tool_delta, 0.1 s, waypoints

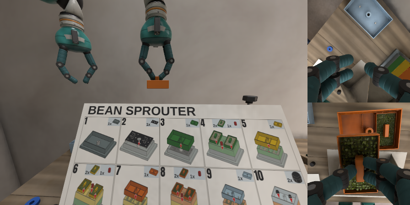R 8 -20 328, 1 100 0, 100 -1 5, 7, tips 0 -11 145, 12 13 146, -12 13 146. L -250 -10 356, 0 100 0, 78 0 62, 15, tips 0 17 146, 12 -15 147, -12 -15 146. Base. Camera 312, 0 20 98, 100 0 0

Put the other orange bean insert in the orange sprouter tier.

R541483588500501500493t500513494i500489496m500489496 L500501501501501500499t500500499i500500500m500502500 B500500500
